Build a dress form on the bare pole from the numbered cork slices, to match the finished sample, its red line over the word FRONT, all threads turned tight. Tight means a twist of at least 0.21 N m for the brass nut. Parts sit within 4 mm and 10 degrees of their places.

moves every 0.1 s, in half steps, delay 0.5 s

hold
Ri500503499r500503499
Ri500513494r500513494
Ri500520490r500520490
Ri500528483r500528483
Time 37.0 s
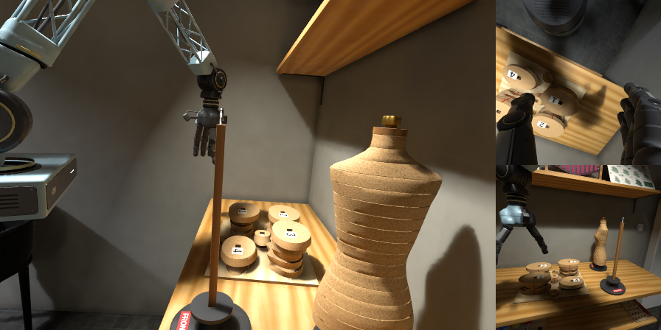C509 R464535504500600501460500592152t500408676i530590678m500590678r470590678e410397428

Ri500522485r500522485
Ri500512491r500512491
Ri500506495r500506495
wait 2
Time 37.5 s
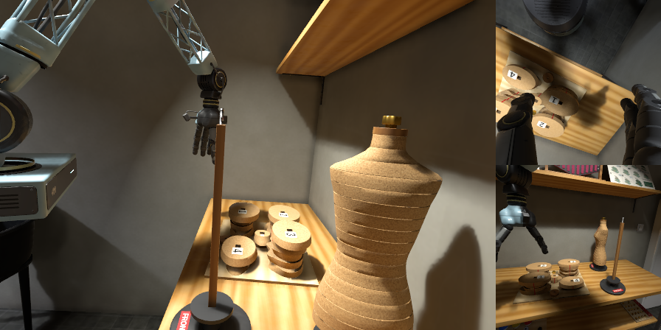C509 R464535504500600501460500592152t500408676i530606671m500590678r470606671e410397428

R512508499498490504500t500504500m500497500
R528522499494476510500t500507500m500493500
R544536498491468514500t500510500m500490500
R546540500491464516500t500510499m500490499
R544536500491464514500t500506502i500499500m500490503r500499500
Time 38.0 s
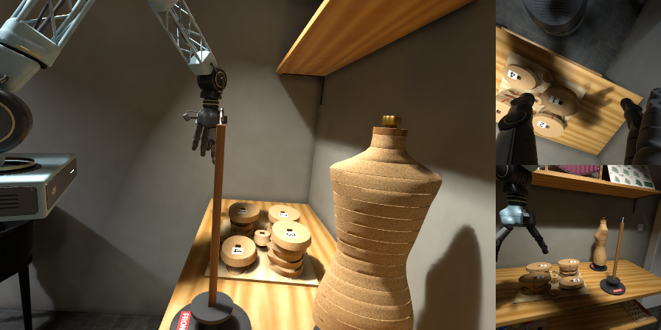C509 R464535504500600501460500592152t500407676i530623658m500590678r470623658e410397428

R544536500489464514500t500497500i500501499m500501500r500501499
R544536500487464513500t500499499i500502498m500500499r500502498
R542538500485464513500t500502499
R542536500485466511500t500504499m500499499
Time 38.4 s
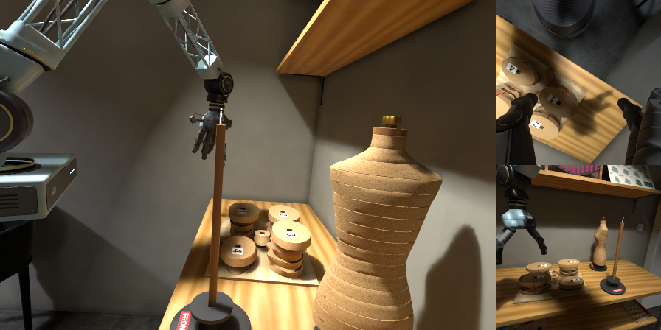C509 R469538504495600497448500585145t500414676i530623658m500583679r470623658e418402430

R542534502483466511500t500511502i500501499m500485503r500501499
R540532502481466511500t500501500i500504496m500501500r500504496
R538534502480468509500m500503499
R536532502478468509500t500497499
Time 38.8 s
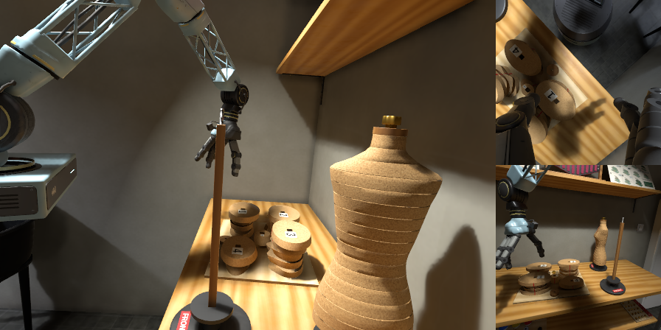C509 R477546503487598487427500569137t500417677i530621660m500577679r470621660e432412436

R536530502476470509500i500503497m500503499r500503497
R534528504474470507500
R532528503472470505500
R530526503470472505500i500503497r500503497
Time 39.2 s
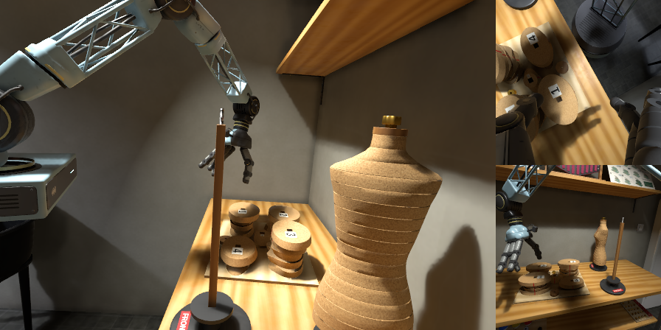C509 R486552503484595472413499549122t500424677i530621661m500569680r470621661e442424443

R530528501470472505500
R528530501472474503500i500503497r500503497
R522534503474476501500i500503497r500503497
R514528501482484499500i500503497r500503497
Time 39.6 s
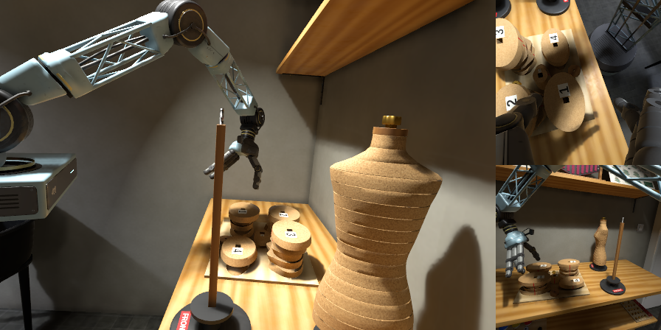C509 R494558503485588454404499529131t500421676i530620661m500576678r470620661e448438454

R506516500i500503497r500503497
R502502498498498498500
hold
hold
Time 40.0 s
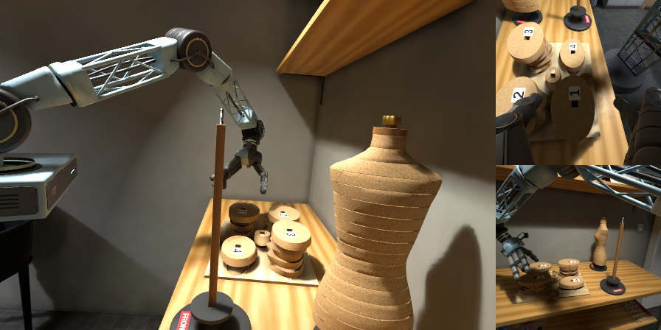C509 R500564503493576436401499510131t500421676i530619662m500576678r470619662e450453465

hold
Ri500506495
R500498500r500506495
R500498498
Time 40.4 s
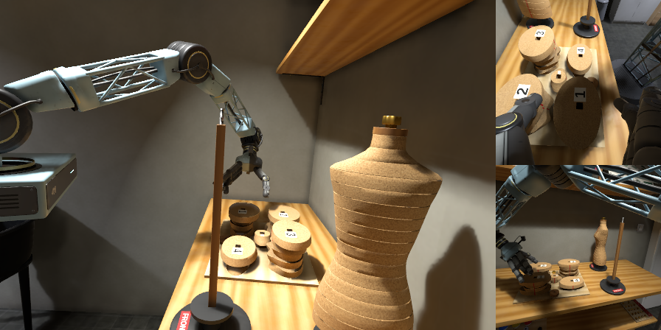C509 R502567503497571429400499503131t500421676i530616664m500576678r470616664e449459470

Ri500505496
Ri500505496r500505496
Ri500505496r500505496
R500500500i500504496r500505496
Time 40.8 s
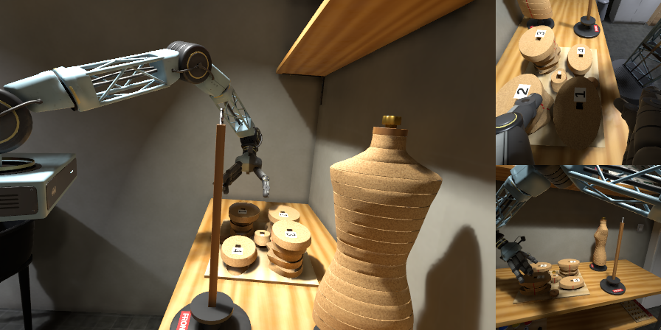C509 R502567503498571429400500503131t500421676i530616664m500576678r470616665e449459470

R500506500r500504496
R498534502i500503497
R498560502r500503497
R498570502
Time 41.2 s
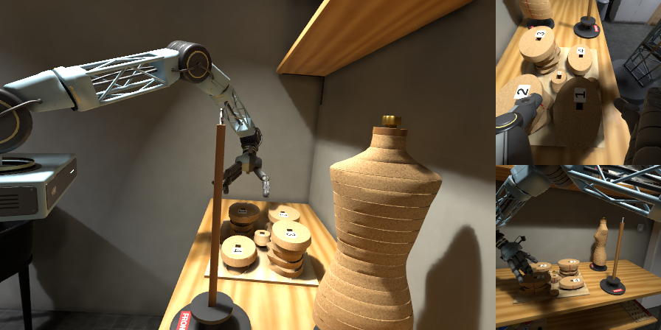C509 R502567503498571429400500503131t500421676i530621661m500576678r470619662e449459470

R498560502t500502500i500503497m500498500r500503497
R498546500502500498500t500503500i500502498m500495501r500502498
R500534500t500508501i500499500m500488502r500500499
R500520498t500502500i500503497m500497500r500504496
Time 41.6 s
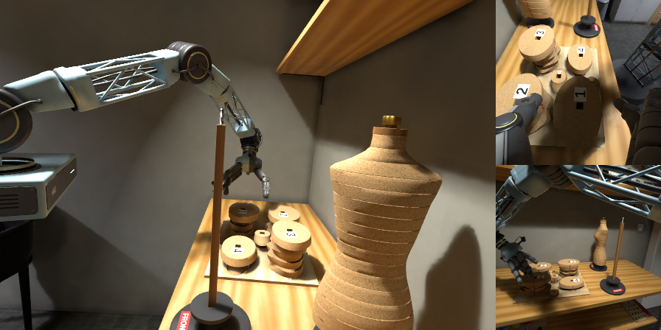C509 R502569503498571429400500503131t500421676i530621660m500576678r470622660e450460470

R500512500t500504499m500497499
R500506500t500506499m500503499
Rt500502500m500496500r500505495
Rt500511502i500502498m500478501r500502498
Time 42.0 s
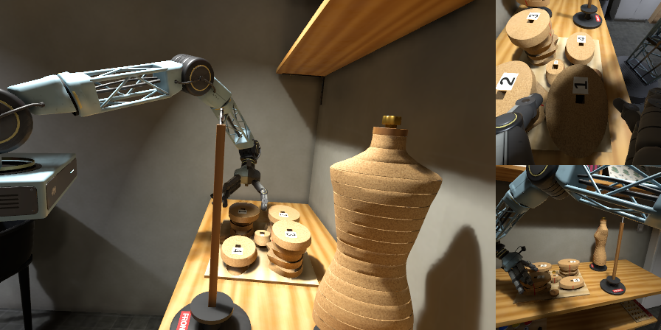C509 R501582504498571429400500503128t500423676i530621660m500575678r470621660e451468473

Rt500522502i500498502m500460499r500498501
Rt500529501i500494504m500455496r500495504
Ri500493505m500457496r500494504
Rt500530499i500493505m500457495r500496503
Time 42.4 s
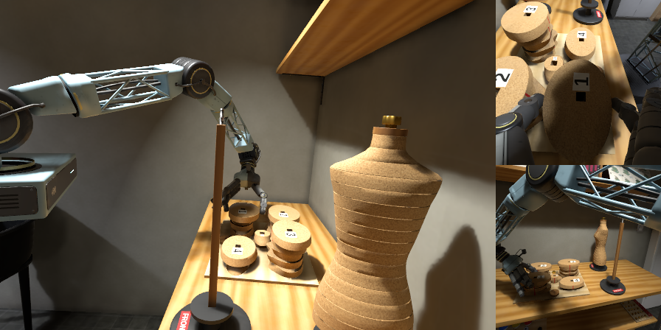C509 R502585504498571430400500503118t500428676i530620661m500569678r470620661e452470474

R500494498t500527500i500492505m500459496r500498501
R500474498t500525500i500492505m500461497
R500448496t500523500i500492505m500464497r500501499
R499418488t500521501i500492504m500466498
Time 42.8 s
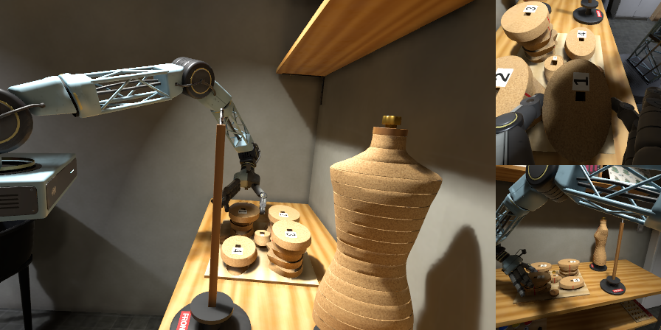C509 R501585504498571430400500503112t500429677i530617664m500565679r470614666e452470474

R497402472t500520501m500468499
R494400448500498500500t500519501i500496502m500470499r500504497
R493410426i500495502m500471499
R492416416t500518501m500472499r500504497
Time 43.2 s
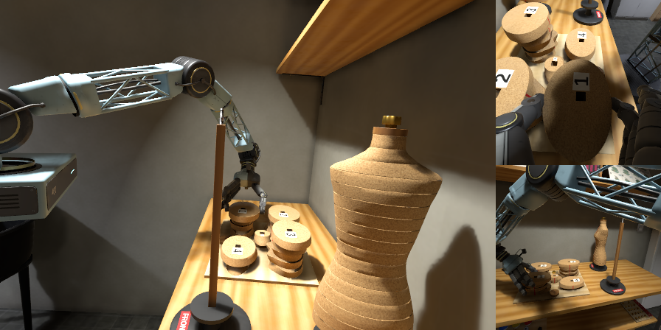C509 R501584503498571430400500503112t500430676i530607670m500566679r470606672e451469473

R492418414498500502500t500526500m500462497
R490418413t500530500m500456495
R490420411498498502500t500531500m500455495
R492420412
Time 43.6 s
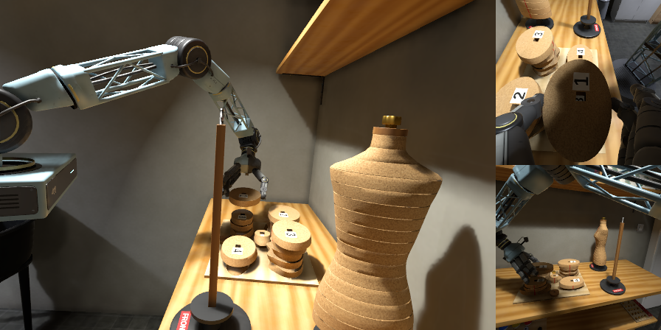C509 R501566498499571430400501502112t500430676i530599674m500566679r470604673e449453467

R492420414
R492420414500500500500
R492420412
R490418411500498500500
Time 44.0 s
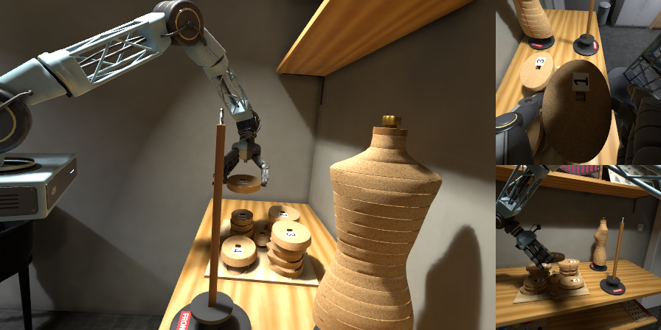C509 R499550481500571430400501501112t500430676i530595676m500565679r470602674e444434454

R490420413
R490420413498498502500
R492420414
R492420412
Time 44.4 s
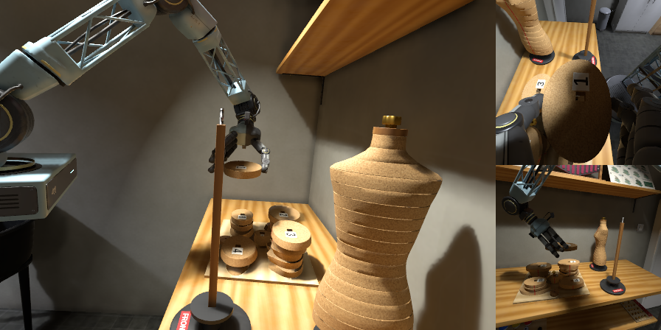C509 R497534463501571430400501500112t500430676i530595676m500565679r470602674e437418440

R492420414498500500500
R492420414498498500500
R490422411
R490428407
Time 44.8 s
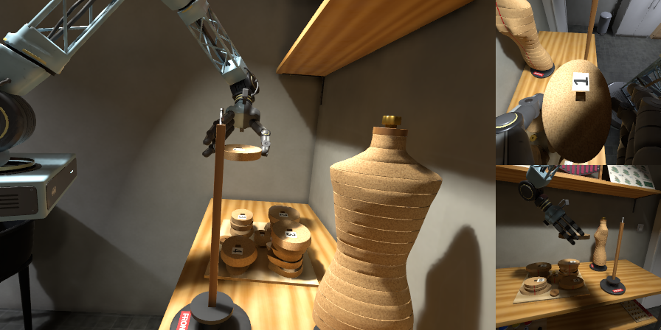C509 R495518445502571430400501498112t500430676i530595676m500565679r470602674e426405427

R491438401500500500500
R491448397500498500500
R489458391
R487472387498498500500
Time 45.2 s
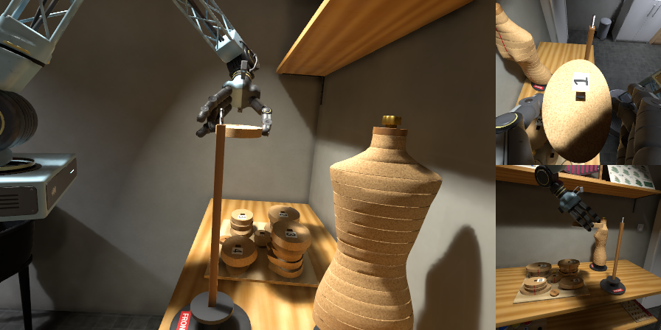C509 R493502427503571430400500497112t500430676i530595676m500565679r470602674e413395415

R489482391
R488492405
R491498428
R496500460
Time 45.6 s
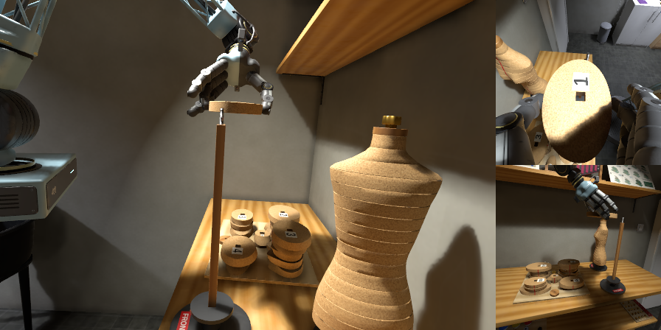C509 R491489408503571430400500495112t500430676i530595676m500565679r470602674e399389405

hold
hold
hold
R500504498
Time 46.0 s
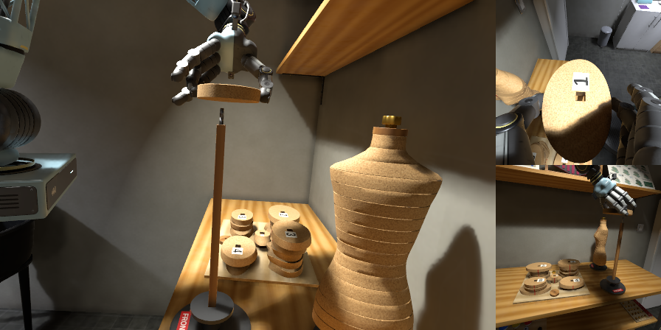C509 R489485386504571430400500494112t500430676i530595676m500565679r470601674e389386398

R500522494
R501542488500502502500
R500554490
R502556496
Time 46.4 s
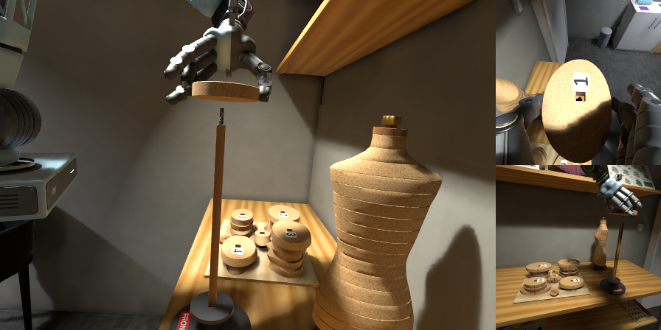C509 R488485381504571430400500494112t500430676i530595676m500565679r470601674e387385397

R500556500
R498562500
R498584500
R498604500
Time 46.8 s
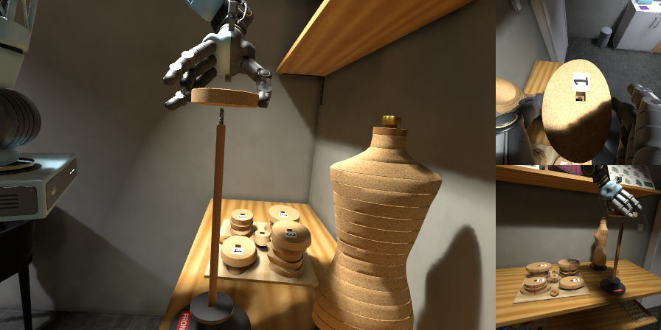C509 R488489380504571429400500495112t500430676i530595676m500565679r470601674e390386398

R500614500
R500616500
R498614502
R498616502
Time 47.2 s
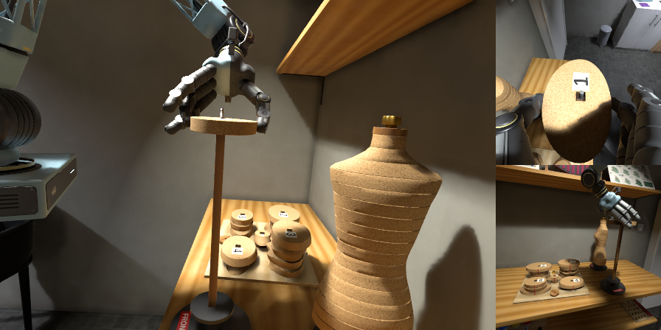C509 R489501379503571429400500496112t500430676i530595676m500565679r470601674e396387399

R498616502
R498616500
R498614500
R498616500
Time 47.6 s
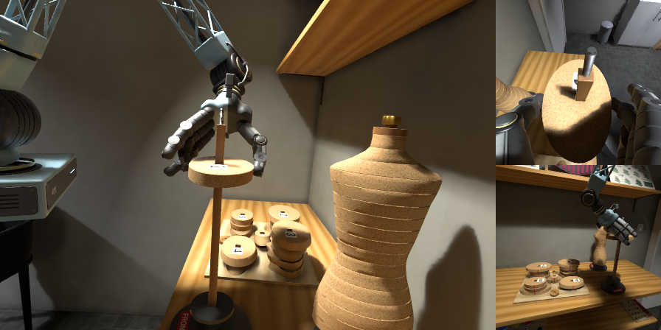C509 R489523379503570429400500496112t500430676i530595676m500565679r470601674e411392403

R498616500e585568524
R498614500e583572524
R498606500e575570523
R496596500
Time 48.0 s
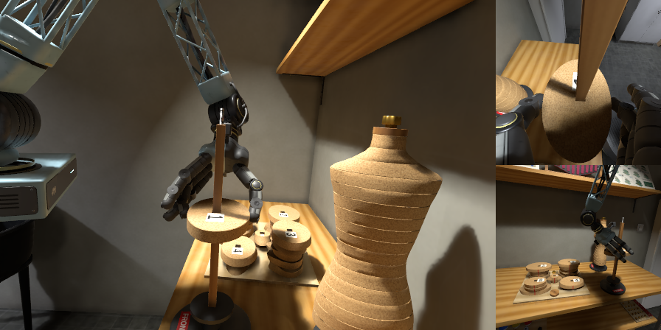C509 R489547379503570429400500496112t500430676i530595676m500565679r470601674e428402408

R496578500
R496558500t500524501m500466498r500505497
R498536500t500508501m500489501r500502499
R498518500t500501500m500501500r500501500
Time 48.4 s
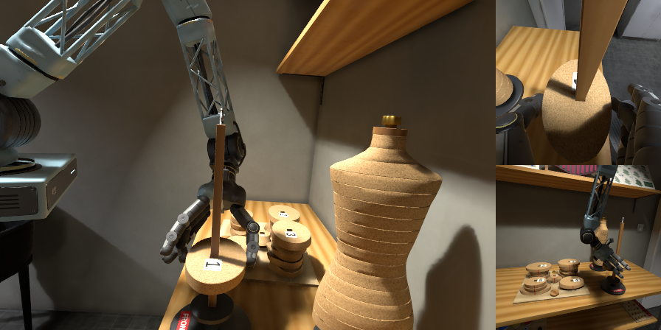C509 R489571379503570429400500496112t500429676i530595676m500565679r470601674e446416414

Rt500500501r500499500
Rt500500501m500501500
Rm500501500
Rt500498500i500505497m500505500r500505497
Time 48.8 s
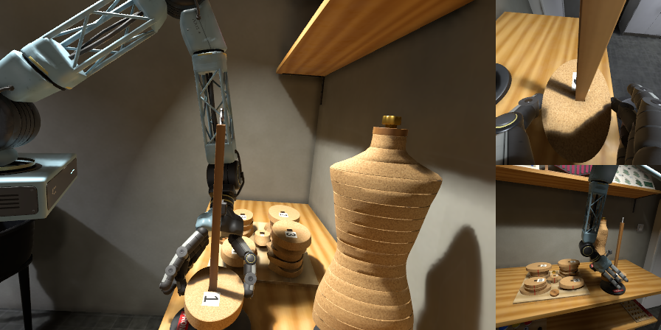C509 R489587379503570429400500496112t500429676i530595676m500564679r470602674e457428419

Rt500493500i500513493m500509500r500511493
Rt500491500i500517491m500510500r500515490
R500500500i500516490r500515489
R500496504t500498499i500514490r500512490
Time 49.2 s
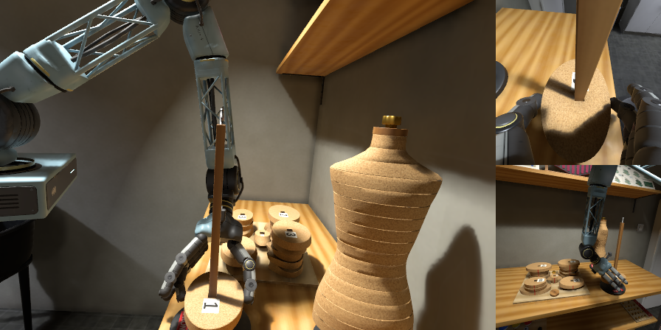C509 R489590379503571429400500496117t500426676i530595676m500566679r470601674e458430419

R499480516i500512491m500501499r500508493
R498462534i500509493m500503499r500506495
R497452562i500506495
R500452588502500500500i500503498
